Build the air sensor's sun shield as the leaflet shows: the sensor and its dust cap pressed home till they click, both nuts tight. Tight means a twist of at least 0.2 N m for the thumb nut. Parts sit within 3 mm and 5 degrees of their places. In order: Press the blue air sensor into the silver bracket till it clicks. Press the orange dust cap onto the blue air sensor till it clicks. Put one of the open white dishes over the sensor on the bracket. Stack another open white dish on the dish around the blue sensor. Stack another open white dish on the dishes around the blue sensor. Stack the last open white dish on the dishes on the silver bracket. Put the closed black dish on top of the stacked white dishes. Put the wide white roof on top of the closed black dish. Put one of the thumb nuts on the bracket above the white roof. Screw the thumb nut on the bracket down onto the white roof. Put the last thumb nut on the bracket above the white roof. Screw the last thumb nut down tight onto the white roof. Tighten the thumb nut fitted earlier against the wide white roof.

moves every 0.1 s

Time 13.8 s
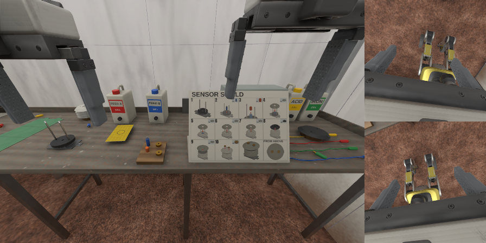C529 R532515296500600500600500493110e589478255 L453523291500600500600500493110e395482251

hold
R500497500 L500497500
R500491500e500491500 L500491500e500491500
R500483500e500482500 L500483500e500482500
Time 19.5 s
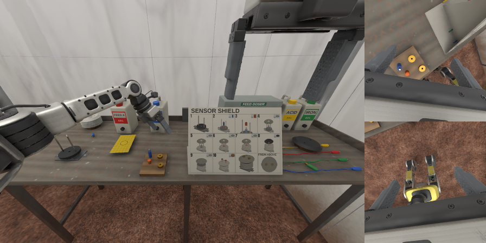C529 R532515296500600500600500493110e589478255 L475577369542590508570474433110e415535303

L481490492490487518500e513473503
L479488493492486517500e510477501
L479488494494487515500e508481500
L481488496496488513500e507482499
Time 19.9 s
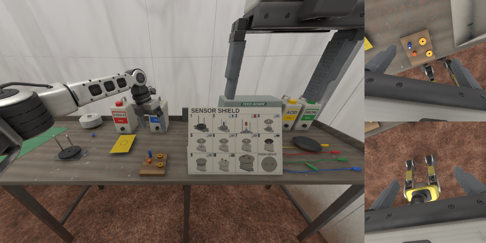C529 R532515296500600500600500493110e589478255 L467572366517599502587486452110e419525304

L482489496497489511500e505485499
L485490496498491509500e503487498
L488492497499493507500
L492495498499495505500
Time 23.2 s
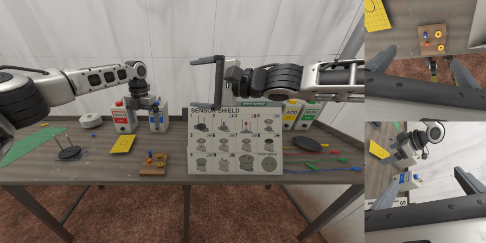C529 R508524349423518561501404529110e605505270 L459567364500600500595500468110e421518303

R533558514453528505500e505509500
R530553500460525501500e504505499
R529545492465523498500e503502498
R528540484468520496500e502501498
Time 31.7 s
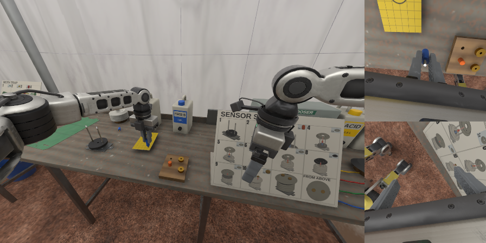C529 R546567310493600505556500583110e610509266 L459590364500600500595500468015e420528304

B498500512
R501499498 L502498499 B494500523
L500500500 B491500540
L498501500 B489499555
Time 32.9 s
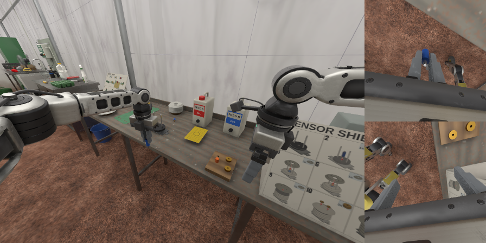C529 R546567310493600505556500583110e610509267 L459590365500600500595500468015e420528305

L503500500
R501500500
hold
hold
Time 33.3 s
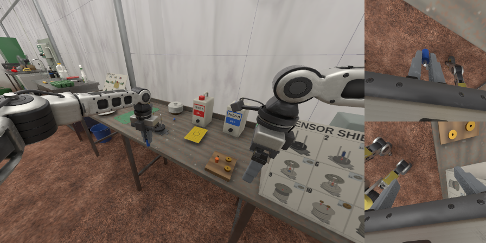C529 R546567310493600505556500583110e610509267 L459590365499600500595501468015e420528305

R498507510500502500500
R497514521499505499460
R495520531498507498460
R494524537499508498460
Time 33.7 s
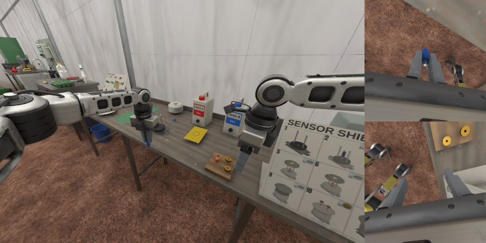C529 R544573320495600503562500579065e605510273 L459590365499600500595501468015e420528305

R493526539499509499460e476507527
R493527541499509498466
R493527541499509498500
R493527541499509498500
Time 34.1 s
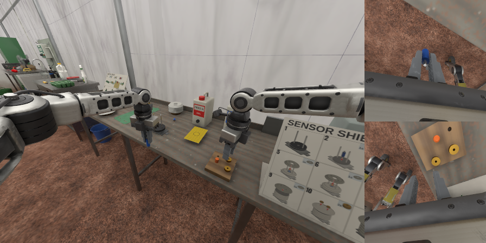C529 R542585337498600501572500570032e594515285 L459590365499600500595501468015e420528305

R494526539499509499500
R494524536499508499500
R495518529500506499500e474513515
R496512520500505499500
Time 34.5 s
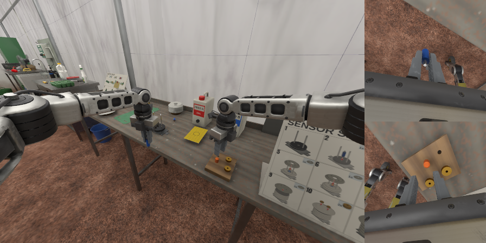C529 R539594351500600500579500562032e582523294 L459590364499600500595501468015e420528304

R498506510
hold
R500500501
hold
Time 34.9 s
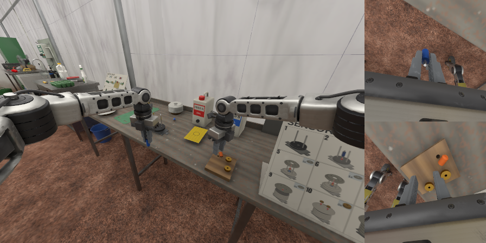C529 R539595353500600500580500560032e579524295 L459590365499600500595500468015e420528305

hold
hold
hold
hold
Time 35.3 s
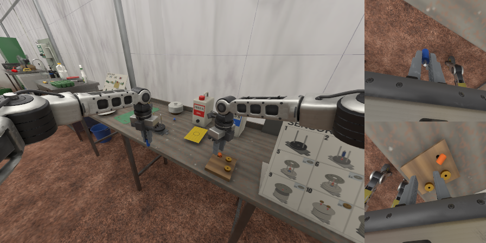C529 R539595353500600500580500560032e579524295 L459590365499600500595500468015e420528305

hold
hold
hold
B500500501
B500500510
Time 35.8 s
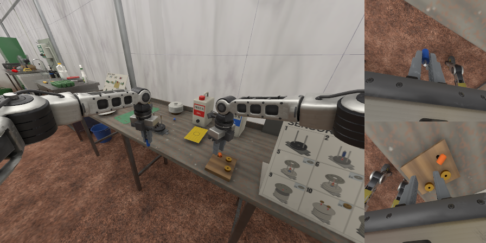C529 R539595353500600500580500560032e580524295 L459590365499600500595501468015e420528305

B500500524
B500500539
R498500500 L498500500 B500500552
B500500562
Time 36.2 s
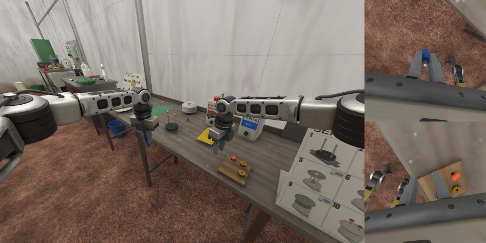C529 R539595353500600500580500561032e581524293 L459590364499600500595501468015e422528306

B500500569
R499500500 L499500499 B500500572
B500500573
B500500569
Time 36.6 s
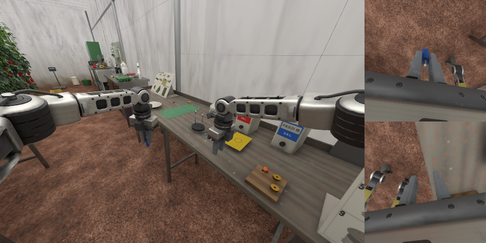C529 R538595353500600500580500560032e581524293 L458590364500600500595500468015e421528306

B500500562
B500500552
L501500500 B500500540
R501499500 B500500525
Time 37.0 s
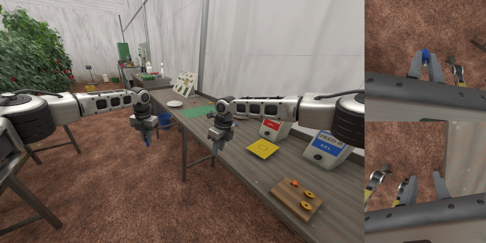C529 R539595353500600500580500560032e580524294 L459590364500600500595500468015e420528305

R502500500 L502500501 B500500510
R502500500
hold
R500500500 L500500500
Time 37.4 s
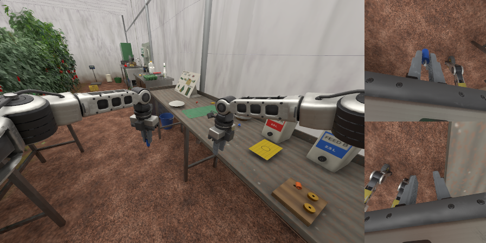C529 R539595353500600500580500560032e579524295 L459590365499600500595501468015e420528305

hold
hold
R511501495500491503506
R522501491500482506500
R530501488500477508500
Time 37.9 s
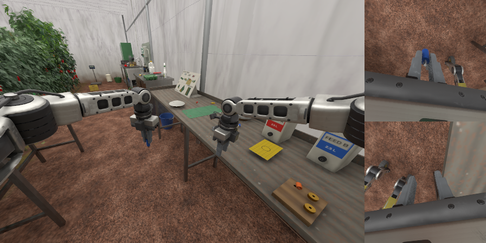C529 R544595351496600500571503570038e586525293 L459590365500600500595500468015e420528305

R532502486499475508500
R533502485499474508500
R534502485499473509500e529507480
R534501485500473509500e525507482
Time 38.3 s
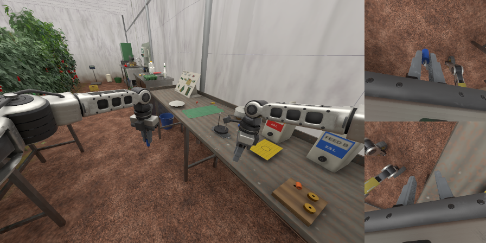C529 R557596345484599495539511591038e599528285 L459590365500600500595500468015e420528305

R534501485500473508500e521508484
R533501484499473508500e518508484
R534501485499473509500e515508485
R534502485500473509500e512508489
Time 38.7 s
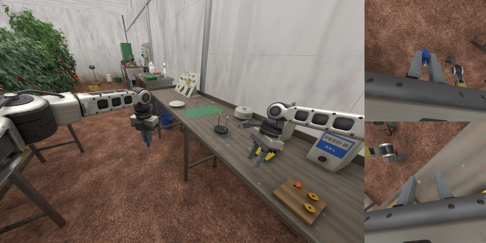C529 R572596338475596487499514599038e608532278 L459590365500600500595500468015e420528305

R534502485500473509500e510507489
R535501484500473508500e508506491
R535501484499473508500e504506496
R535501484499473509500e502505498
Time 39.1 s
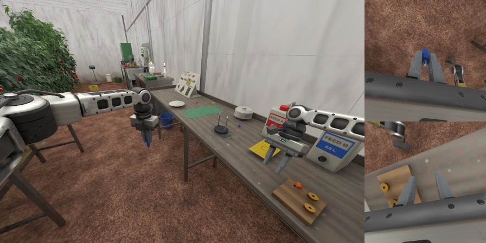C529 R587597331470592475459511591038e611535274 L459590365499600500595500468015e420528305

R535501484500473509500
R535501484500473508500
R534501485500474508500
R529501488500478507500
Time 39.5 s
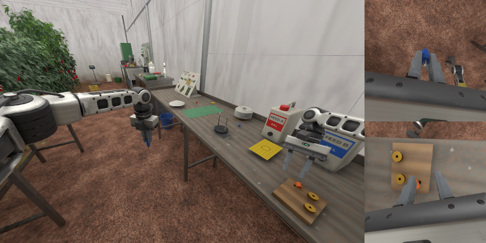C529 R602597324470588463427503568038e611537274 L459590365499600500595500468015e420528305

R523501490500483505500
R512500495500490503500
R504500498
hold
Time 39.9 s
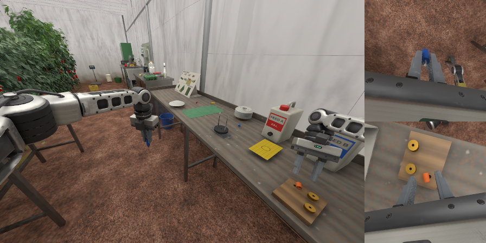C529 R608597321472587459417499555038e611538274 L459590365499600500595500468015e420528305

hold
R501509500
R501518499
R500520499
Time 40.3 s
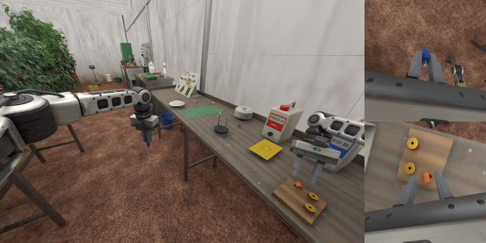C529 R608601321472587459417500555038e611539274 L459590365499600500595500468015e420528305

R500517499
R500515500500501499500
R500514500
R500509500500500500500
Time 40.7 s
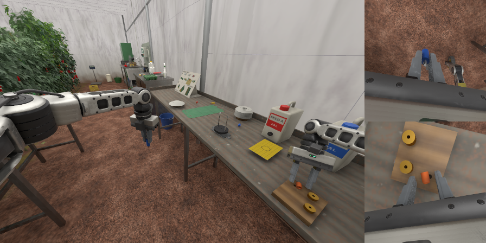C529 R608608321472587459417500556038e610543275 L459590365499600500595500468015e420528305

hold
hold
R500499500500500500462
hold
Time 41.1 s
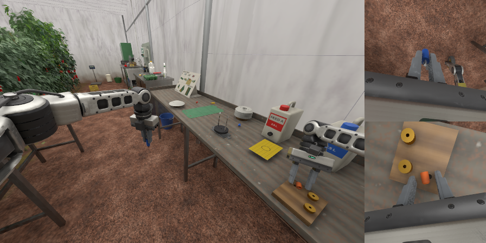C529 R608609321472587459417500556036e610543275 L459590365499600500595500468015e420528305

R500500500
hold
hold
hold
R500487500e502491499
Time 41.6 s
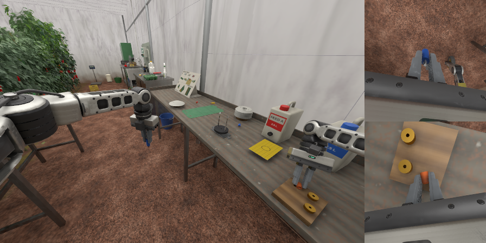C529 R608608321472587458417500556015e610543275 L459590365499600500595500468015e420528305

R500473500501500499500e506482495
R498466500505501495500
R497470499510502491500
R495482498516503487500
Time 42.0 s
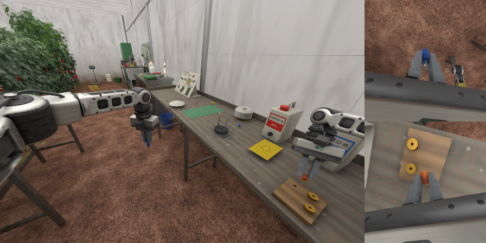C529 R608596321480593469418502557015e615535269 L459590365499600500595500468015e420528305

R494495498519503484500
R494501498520503482500
R493503499520503482500
R493502499521503483500
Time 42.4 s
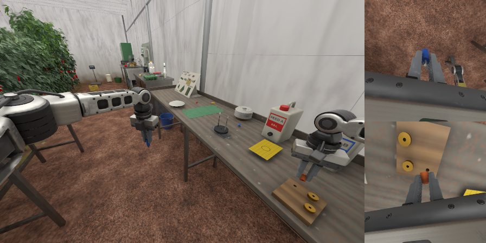C529 R605596320506600498422506562015e623532254 L459590365499600500595500468015e420528305

R493501498521503483500
R494501498520503483500
R494500498520504483500
R494499498520504482500
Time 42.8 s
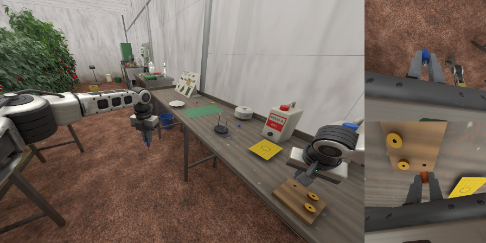C529 R602596319532591527427505568015e625534246 L459590365499600500595500468015e420528305

R493499498521503482500
R493498498521503482500e498502507
R494498497521504482500
R494498498521504482500
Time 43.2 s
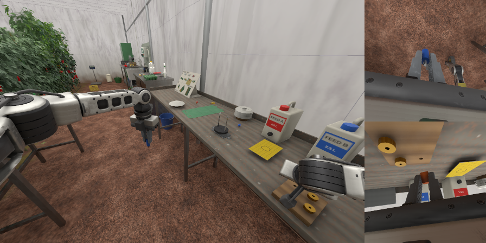C529 R599595318555567549432503573015e625536249 L459590365499600500595501468015e420528305

R493502497519503483500
R495510498513502489500
R497516499507501495500
R500512500
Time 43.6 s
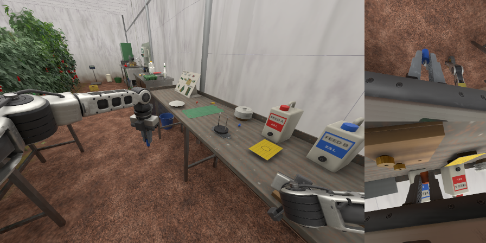C529 R597600317565550557434500575015e621541258 L459590365499600500595501468015e420528305

hold
hold
hold
R500507500
R500513500
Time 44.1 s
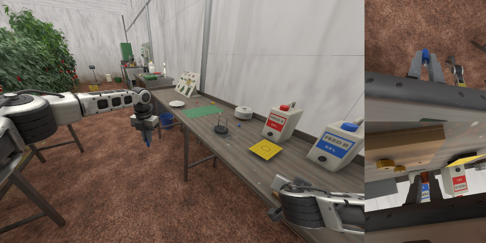C529 R598601317565550557434500575015e621542259 L459590365499600500595500468015e420528305

R500514500
R500511499
R500509499
R500508500
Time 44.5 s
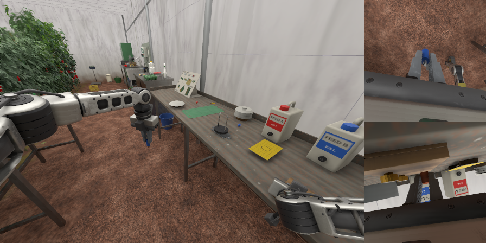C529 R598606317565550557434500575015e620544260 L459590365499600500595500468015e420528305

R500505500
R500502500
hold
hold
R500500500500500500523
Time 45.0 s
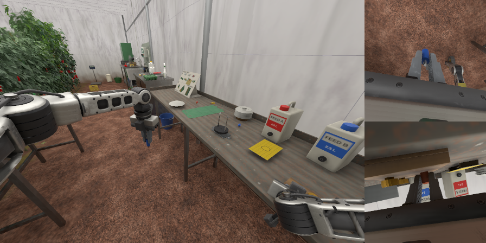C529 R598608317565550557434500575015e620544260 L459590365499600500595500468015e420528305

hold
hold
hold
R500493500
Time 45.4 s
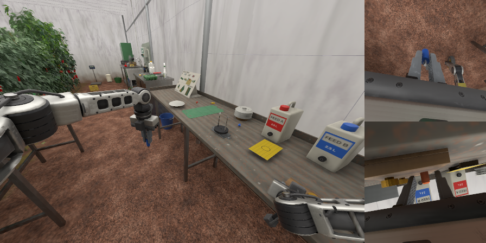C529 R598608317565550557434500575038e620544260 L459590365499600500595500468015e420528305

R500481500
R501473500500504503494
R502473499501511508500
R502481499501516513500e500489500
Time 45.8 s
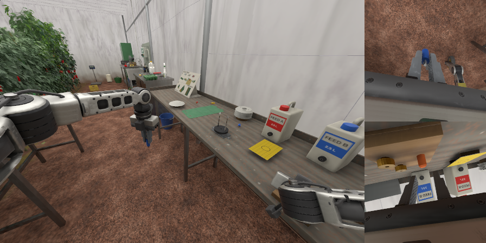C529 R598598317566554553439496579032e621541258 L459590365499600500595500468015e420528305

R502491499501519515500
R502498499502520516500
R502501499502521516500
R501501499501521516500
